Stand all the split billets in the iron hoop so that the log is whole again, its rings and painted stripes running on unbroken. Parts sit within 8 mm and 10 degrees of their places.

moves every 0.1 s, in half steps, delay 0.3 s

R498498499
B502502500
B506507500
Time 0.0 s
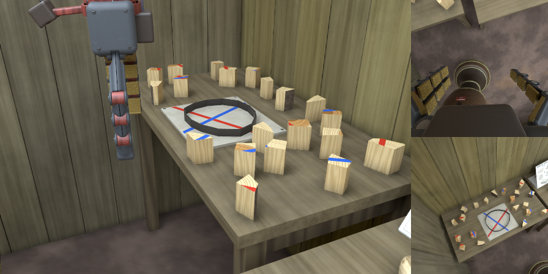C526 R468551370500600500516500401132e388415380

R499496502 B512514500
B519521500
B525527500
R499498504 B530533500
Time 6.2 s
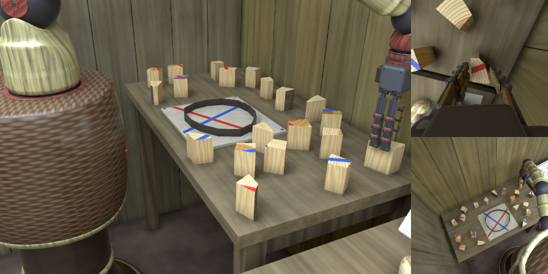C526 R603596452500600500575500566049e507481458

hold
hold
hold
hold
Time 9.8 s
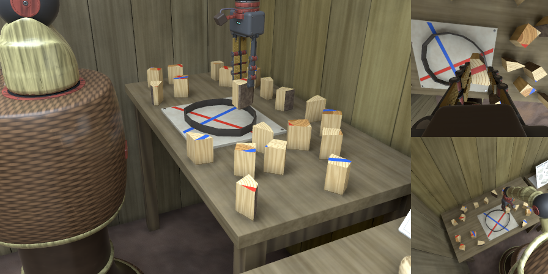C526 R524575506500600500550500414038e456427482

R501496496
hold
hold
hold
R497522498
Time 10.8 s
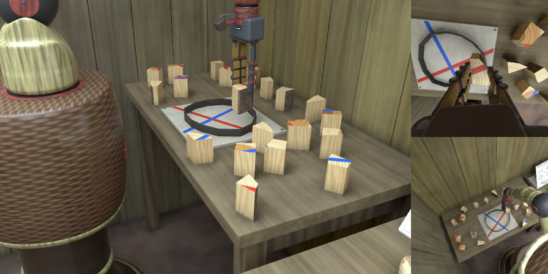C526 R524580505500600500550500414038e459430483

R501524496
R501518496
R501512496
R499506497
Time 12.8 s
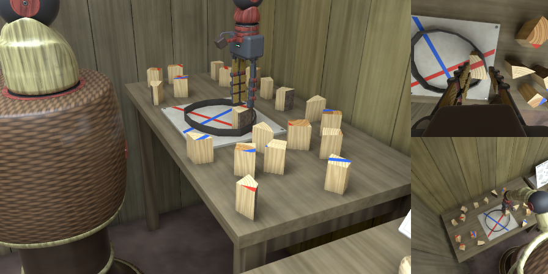C526 R523588503500600500549500413043e464435484

R492500396500562500500
R490500395500568500500
R489500394497570501500
R490498395497570501500
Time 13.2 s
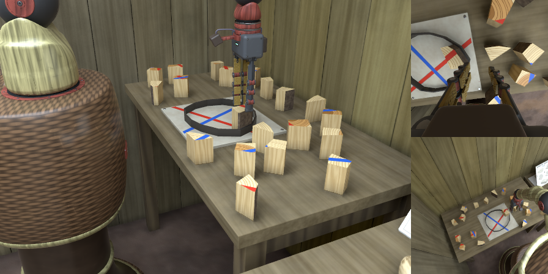C526 R522584484500600501521501402043e461430474

R490498395497570501500
R491500394497570501500
R491500394498570499500
R490500395498570499500
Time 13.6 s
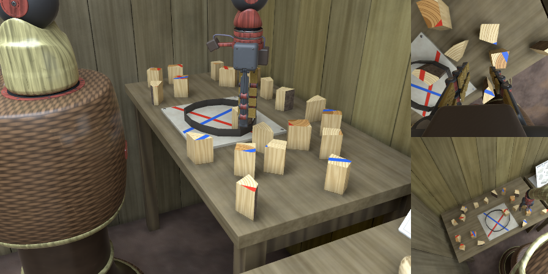C526 R520584461500600501470501405048e459429464

R490498395497570501500
R491498398497564501500
R491498401497554501500
R490502410497540501500
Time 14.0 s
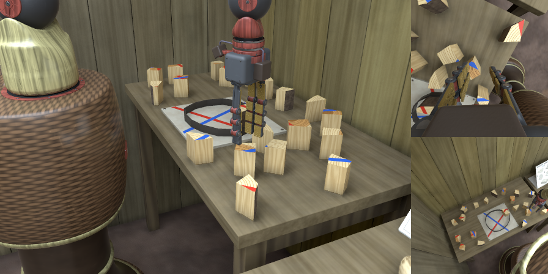C526 R517585439500600501426501432048e458429453

R493504423497524501500
R493510445497512501500
R498516467
R497516486
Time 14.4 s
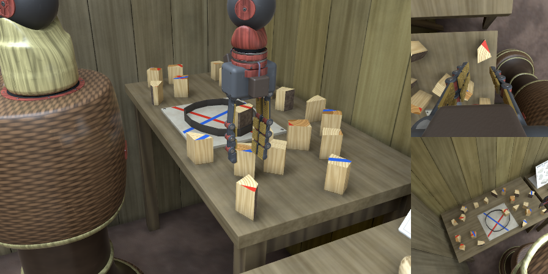C526 R515585419500600501407500463048e458431442

hold
hold
hold
hold
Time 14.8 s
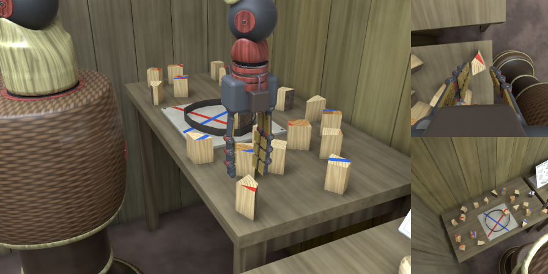C526 R515589412500600500406500466048e460433437

R499498502
R498498503
hold
hold
hold
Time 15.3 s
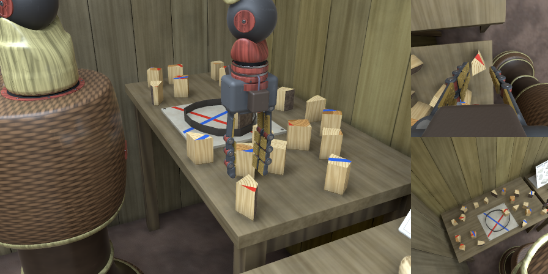C526 R515589412500600499406500466048e460433437

R498516503
R499536504
R499540504502500501500
R502528501501500498485
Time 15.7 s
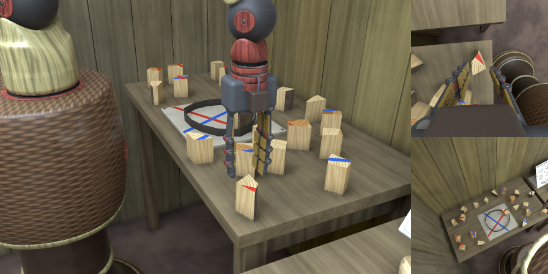C526 R515589412500600499406500466048e460433438

R497514501
hold
hold
hold
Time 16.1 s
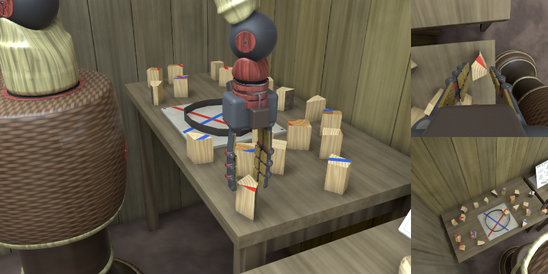C526 R515597413500600500406500466048e464438436

hold
R499494502
R498474503
R496450507500498500500
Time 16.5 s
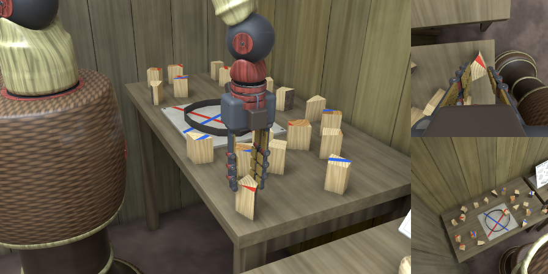C526 R515597413500600500406500466038e465438436

R492426519500494500500
R490414534500486500500
R484416557500470500500
R478430577501454503500
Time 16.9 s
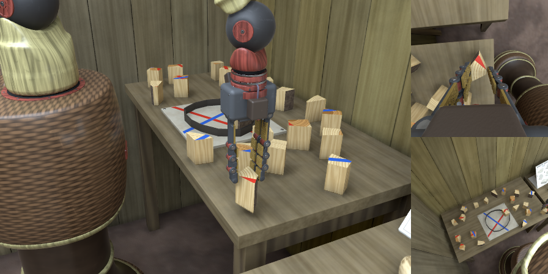C526 R515591414500600500406500465037e462435437

R476448590501438503500
R475464596502426501500
R472476599502420501500
R470484603502418501500
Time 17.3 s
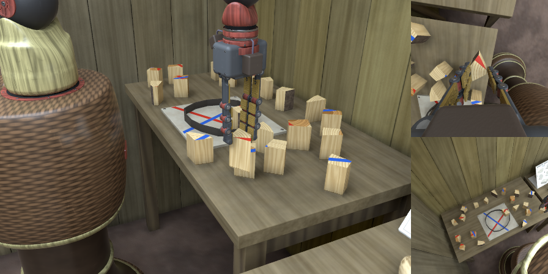C526 R511575427500600499419500442037e450425447

R472490604502416501500
R471496605503416499500
R472498604503416499500
R470498603502416501500
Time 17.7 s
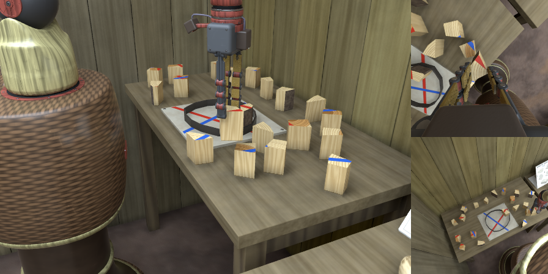C526 R506571448500600499465499406037e442420457

R470498603502416501500
R470498603502416501500
R470498603503416502500
R470498603503416502500
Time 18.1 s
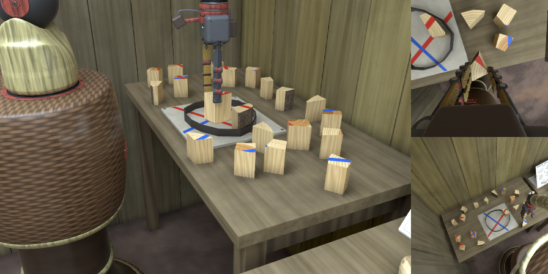C526 R501570470500600498526498403037e438418465

R470498603504416501500
R470498603503416499500
R470498603502420501500
R470498603502426501500
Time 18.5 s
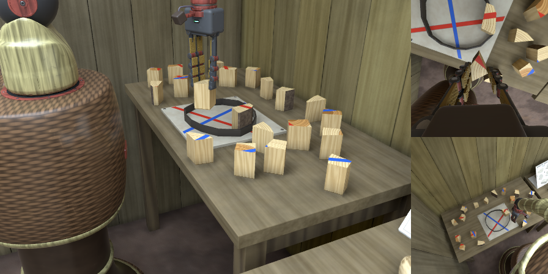C526 R495570493500600498577499436037e435418473

R471498601503438502500
R473500595503454502500
R477502581504472501500
R480508566503484499500
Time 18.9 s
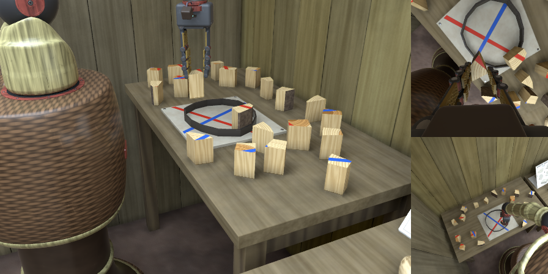C526 R490571515501600498599499488037e434418481

R488514543
R493520522502498501500
R496514507
hold
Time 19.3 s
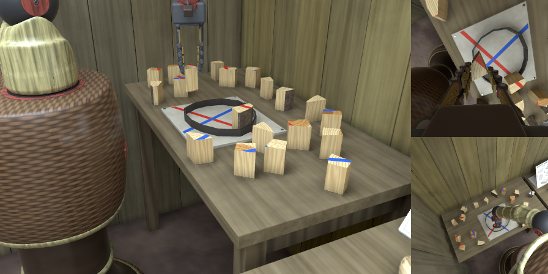C526 R486572531501600499600499507037e434420489

hold
hold
hold
hold
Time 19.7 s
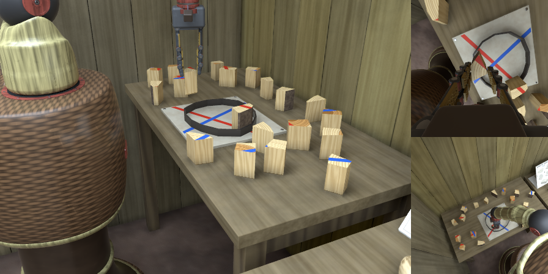C526 R485575533500600500600500507037e436422492

R499498497
R501498496
hold
hold
hold
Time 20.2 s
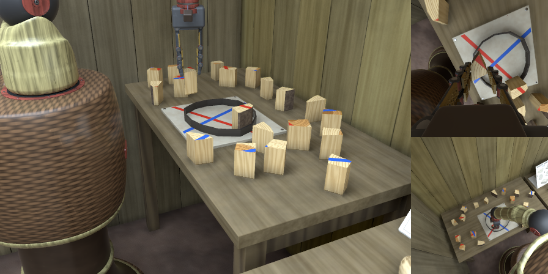C526 R485575533500600500600500507037e436422492

R498500496
R499506494
R499524494
R499540497
R501550498
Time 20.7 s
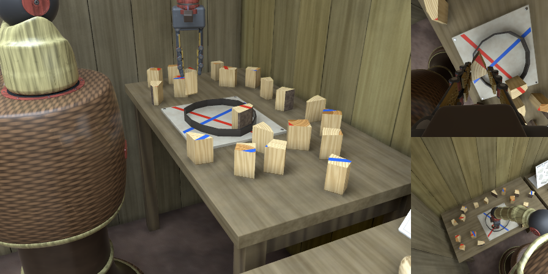C526 R485575533500600500600500507037e436422492

R503550499503500499500
R501544498
R498534496
R495526497
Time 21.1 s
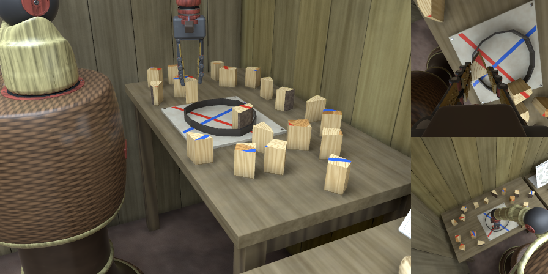C526 R486584532500600499600500507037e441426496

R494520498
R496512499
R498506499
hold
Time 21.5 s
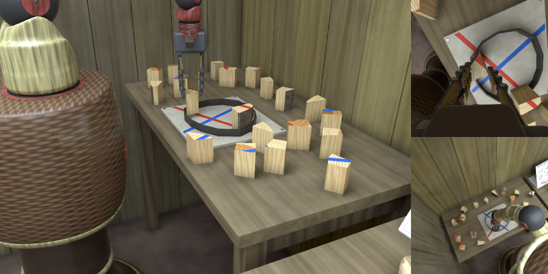C526 R486593532500600501600500507037e446431500

hold
R498498496500500500510
R498498496500500500505
hold
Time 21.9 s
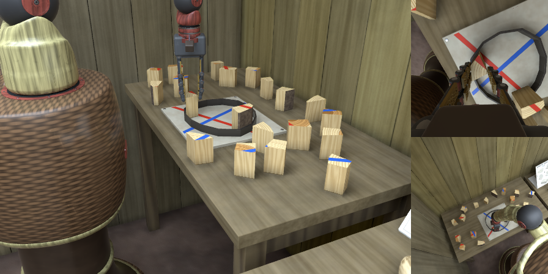C526 R485595533500600501600500507037e447433501

hold
hold
hold
R498494499
R498474499
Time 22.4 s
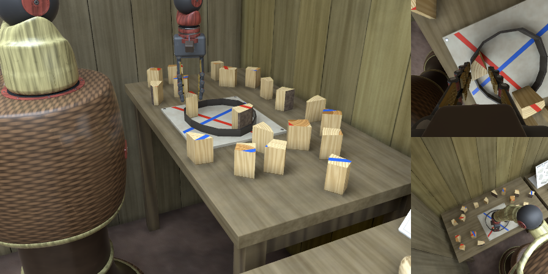C526 R485595532500600501600500507043e447433501

R502454494
R515446474500506500500
R533450450500514500513
R549470429500534500500
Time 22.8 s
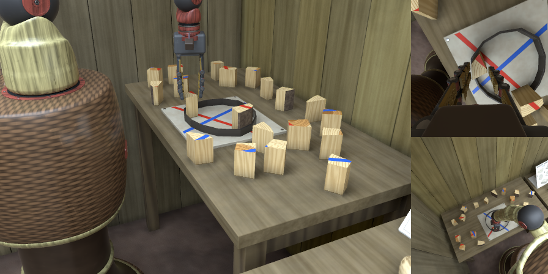C526 R485592532500600501600500507043e446432500

R556490415500552500500
R561498411499568502500
R561498411497578501500
R559498412498580499500
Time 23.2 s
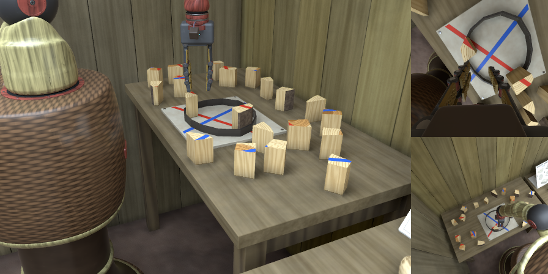C526 R493584521500600501599500489043e444426491

R559500412498582499500
R560500410498582499500
R561500408497582501500
R561498411497582501500
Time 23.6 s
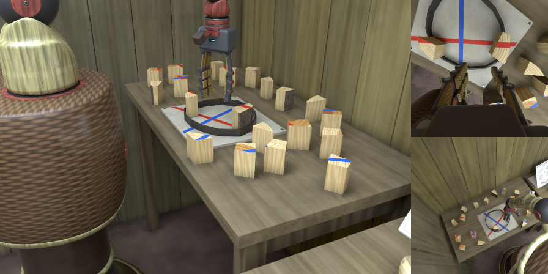C526 R506584502499600501578501438056e451427482

R560498410496582499500
R560498410497580498500
R560498410498578499500
R560500413498570499500
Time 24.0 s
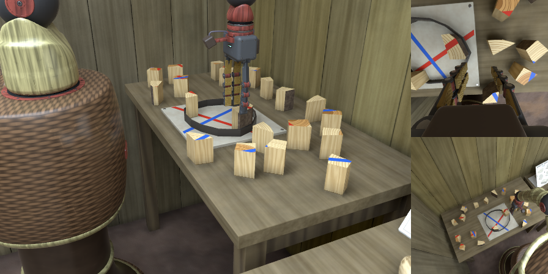C526 R519585483499600501529501404056e458429474

R557500418498558499500
R548502428498540499500
R539506442498522499500
R525514462
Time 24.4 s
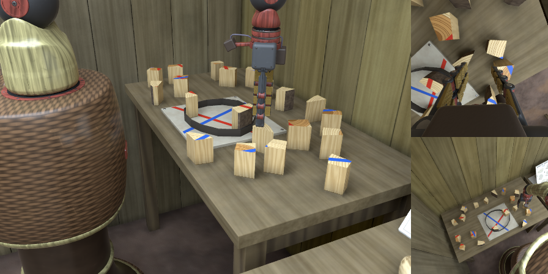C526 R531585464499600501475501403056e465433465

R514518478497502498500
R506512492
hold
R497496501500500500500
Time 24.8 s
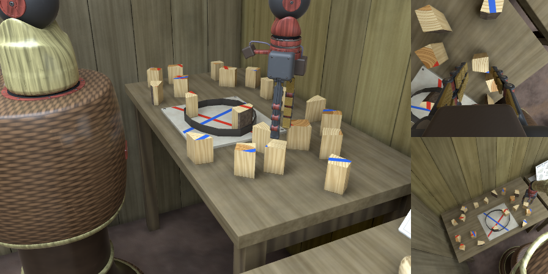C526 R538588453499600501462500408056e471437458

hold
hold
hold
hold
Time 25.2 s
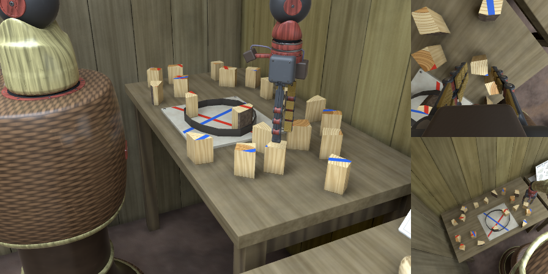C526 R539589452500600500461500408056e472438458

R496498502
hold
hold
hold
R499508502
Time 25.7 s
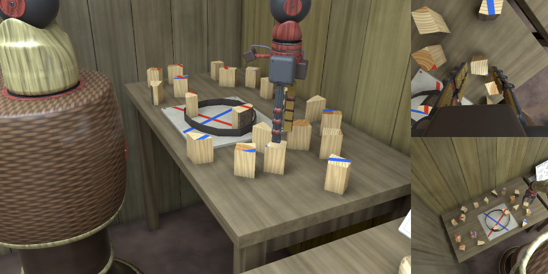C526 R539589453499600500461500408056e472438458

R499522502
R497530501
R498530499
R498522499
R497514501500500500485
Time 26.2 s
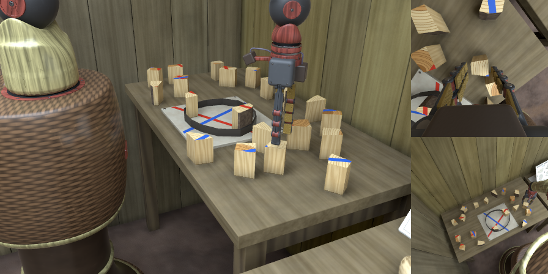C526 R539591453499600500461500408056e474440458

R497504501
hold
hold
R498498499
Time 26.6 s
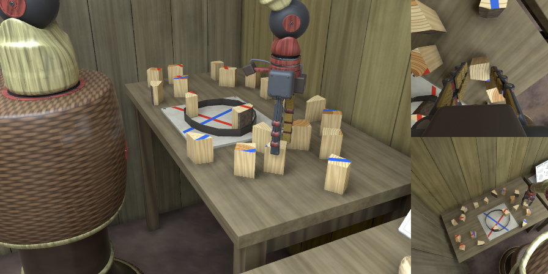C526 R539597453499600500461500408056e476443458

Re513498499
hold
hold
R497492501
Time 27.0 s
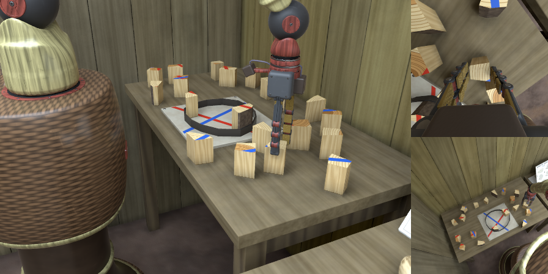C526 R539597453499600500461500408048e477443458

R497472501
R498446499
R498416499
R496398502
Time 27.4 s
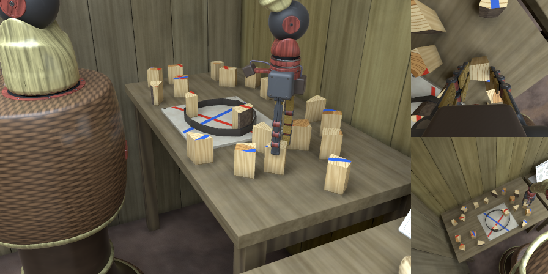C526 R539597453499600500461500408045e477443458

R485398519500492500500
R468416541500480500500
R451450566500452500500
R439480584499426502500
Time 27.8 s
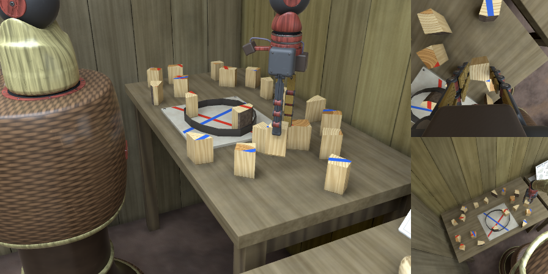C526 R538582453500600500461500408045e468434458

R432498592499408502500
R432498592502398501500
R431498589502392501500
R430498588502392501500
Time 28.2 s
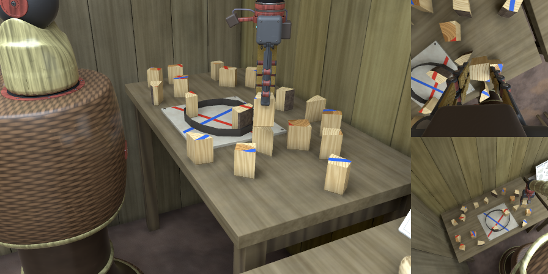C526 R529571466500600499494499400045e456425465

R431498589502392501500
R433496590502392501500
R431498589502392501500
R431498589502394501500
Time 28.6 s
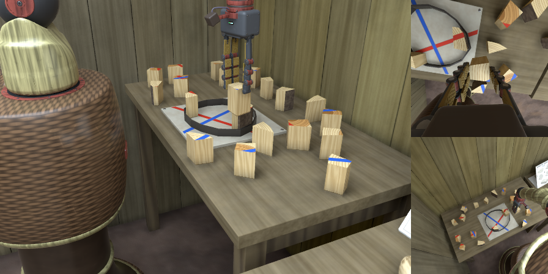C526 R515571485501600499566499424045e448422473

R433498587502402501500
R435498584502416501500
R443502575503442502500
R453506560503468502500
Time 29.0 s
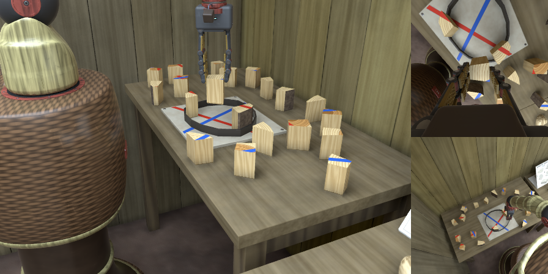C526 R501571505501600499600499494045e440420480

R469516539502486501500
R484520521
R494514506
R498504499502500501500
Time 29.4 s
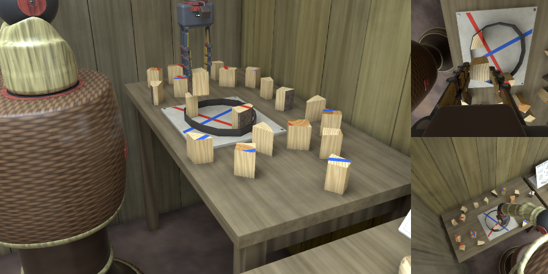C526 R490572521501600500592499538045e435419486

hold
hold
hold
R498496499
